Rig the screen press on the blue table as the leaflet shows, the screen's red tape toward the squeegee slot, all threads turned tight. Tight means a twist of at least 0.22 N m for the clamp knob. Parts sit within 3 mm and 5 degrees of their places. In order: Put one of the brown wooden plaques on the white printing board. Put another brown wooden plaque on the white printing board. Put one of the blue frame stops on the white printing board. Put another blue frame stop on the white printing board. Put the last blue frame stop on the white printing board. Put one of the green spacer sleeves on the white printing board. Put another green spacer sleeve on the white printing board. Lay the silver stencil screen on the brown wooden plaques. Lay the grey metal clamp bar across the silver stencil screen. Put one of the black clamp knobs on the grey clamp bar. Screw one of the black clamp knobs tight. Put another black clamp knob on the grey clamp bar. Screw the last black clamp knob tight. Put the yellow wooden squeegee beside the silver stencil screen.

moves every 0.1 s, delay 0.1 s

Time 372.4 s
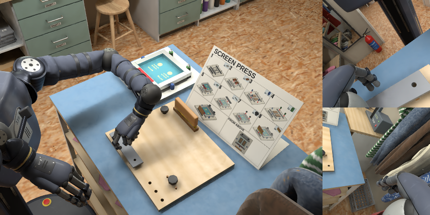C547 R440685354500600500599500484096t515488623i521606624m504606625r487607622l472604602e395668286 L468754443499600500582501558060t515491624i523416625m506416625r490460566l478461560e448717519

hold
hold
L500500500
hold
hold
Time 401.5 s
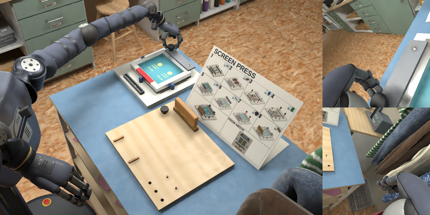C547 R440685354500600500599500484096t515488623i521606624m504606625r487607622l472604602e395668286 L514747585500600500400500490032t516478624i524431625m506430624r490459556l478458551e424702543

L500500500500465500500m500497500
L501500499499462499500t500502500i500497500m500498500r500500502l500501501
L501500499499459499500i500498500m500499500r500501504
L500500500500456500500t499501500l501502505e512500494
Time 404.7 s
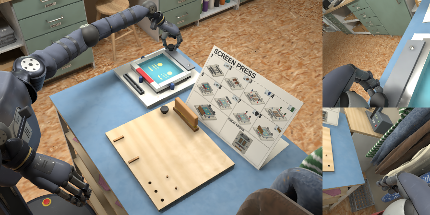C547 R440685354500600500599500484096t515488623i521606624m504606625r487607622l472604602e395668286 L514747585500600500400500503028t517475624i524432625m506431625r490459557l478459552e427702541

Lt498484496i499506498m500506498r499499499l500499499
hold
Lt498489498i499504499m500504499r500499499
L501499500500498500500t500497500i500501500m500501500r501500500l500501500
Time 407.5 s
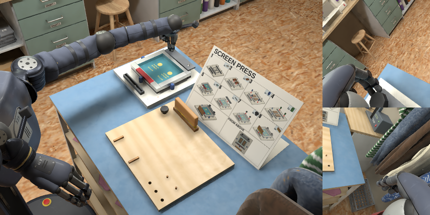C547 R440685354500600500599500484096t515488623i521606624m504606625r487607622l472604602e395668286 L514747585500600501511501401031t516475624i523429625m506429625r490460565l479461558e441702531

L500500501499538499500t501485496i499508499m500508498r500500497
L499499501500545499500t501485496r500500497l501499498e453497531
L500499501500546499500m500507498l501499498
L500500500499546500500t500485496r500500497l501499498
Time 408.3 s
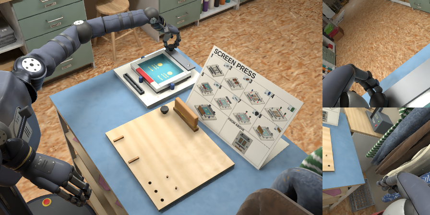C547 R440685354500600500599500484096t515488623i521606624m504606625r487607622l472604602e395668286 L514748585499600500411499454029t516474624i523431625m506431625r491460559l479460553e418701546

L501499501500536499500
L501499501499532499500
L501499500499520499500r500498499l500499499
hold
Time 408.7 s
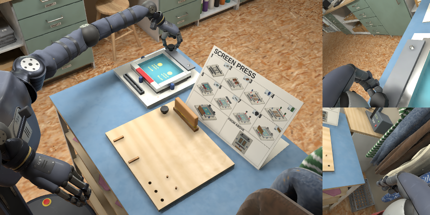C547 R440685354500600500599500484096t515488623i521606624m504606625r487607622l472604602e395668286 L514748585500600500400500501029t517475624i523431625m506431625r490459557l479459552e426702542

hold
Lt498485496m500505498
L501499500500498500500t499493498i500503499m500502499
L501500500500495500500t500501500i500499500m500499500
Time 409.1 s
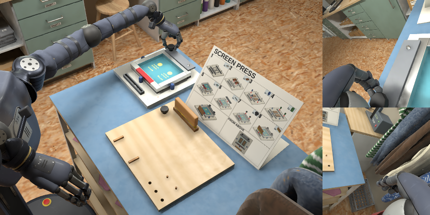C547 R440684354500600500599500484096t515488623i521606624m504606625r487607622l472604602e395668286 L514748585500600500400500504029t517475624i523431625m506431625r490458556l478458551e428702541

L501500500500487500500t500502500i500498500m500498500
L500499500500479500500t500502500i500497500m500497500
L500500500500471500500t501502500i500496500m500496500
L500500499500465500500e484491509
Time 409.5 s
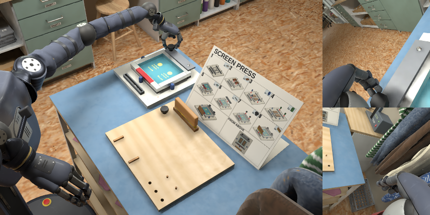C547 R440684354500600500599500484096t515488623i521606624m504606625r487607622l472604602e395668286 L514747585500600500402500480034t516478624i523429625m506429625r490458556l478458551e422702544

L501500499500462500500t500502500i500497500r500501502l500501501
L500500500500458499500r500503503l501502503
L500500500500456500500t499501500r500502506l501502506
L501500500499452500500t499501500m500499500
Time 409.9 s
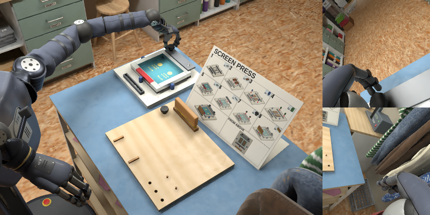C547 R440685354500600500599500484096t515488623i521606624m504606625r487607622l472604602e395668286 L514748585500600500430500429039t517480624i523426625m506426625r490460559l479460553e418700546

L501500500499449500500t499501500r500500503
L500500499500453500500r500500502l500500502
L500500499500460501500r500500502l500500502
L500501499500464501500t499500500r500500502
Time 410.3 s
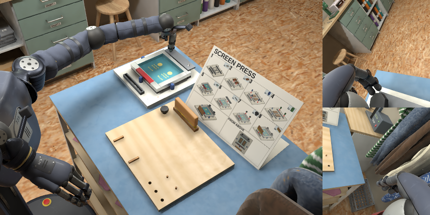C547 R441685354500600500599500484096t515488623i521606624m504606625r487607622l472604602e395668286 L514747585501600500492500400040t516481624i523426625m506426625r490460563l479460558e432703538

L499501498500475501500r500500502
L499501498500489501500l500501501
hold
hold
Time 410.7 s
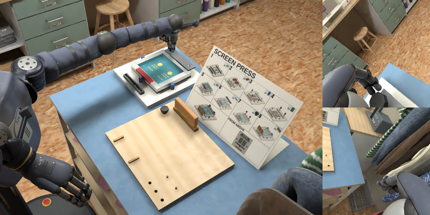C547 R441685354500600500599500484096t515488623i521606624m504606625r487607622l472604602e395668286 L514747585501600500521500402041t515481624i523426625m506425625r490460565l479461559e445701527

hold
hold
L500500499500501500500t500495500i500505500m500505500
L500500499500503500500
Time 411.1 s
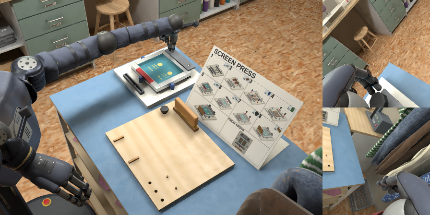C547 R441685354500600500599500484096t515488623i521606624m504606625r487607622l472604602e395668286 L514748585500600500520500402039t515480624i523426625m506426625r490460565l478461560e445701528

L499500500500506500500t500495500i500502500m500501500
L500500500500512500500t501490498i500504499m500503499r500499498l501499498
L500500500500525500500t501485496i499506498m500506498r500500497
L500499501500538500500l501499497
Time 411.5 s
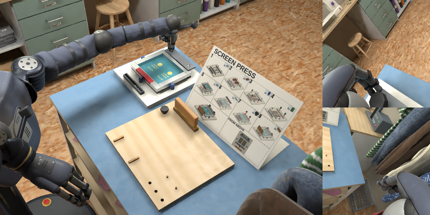C547 R441685354500600500599500484096t515488623i521606624m504606625r487607622l472604602e395668286 L515748585500600501499501400030t516474624i523430625m506429624r490460564l479461558e437703535

L499499501499545500500t500486497i499507499m500508498r500500497e455496529
L499499501499546500500r500500497l500500498
L500499501500546499500l500500498
L500499501500545499500r500500497l500500498
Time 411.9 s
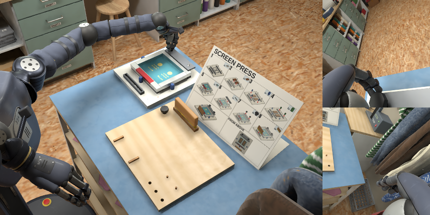C547 R440684354500600500599500484096t515488623i521606624m504606625r487607622l472604602e395668286 L514748585499600500444500417029t516474624i523431625m506430624r490460561l479460556e424702543

L500499501500543499500
L500499501499541499500r500499497l500499498
L501499501499539499500
L501499501500537499500
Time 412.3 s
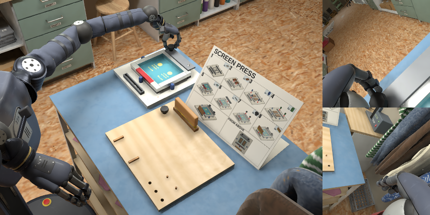C547 R440684354500600500599500484096t515488623i521606624m504606625r487607622l472604602e395668286 L514748585499600500406499467029t516474624i523431625m506430625r490460558l479460553e418701546

L501499501500532499500t499485496i500506499r499499499l500499498
L501499500500519499500
hold
L501499500500501500500t498484496i499505499m500505499r500499499
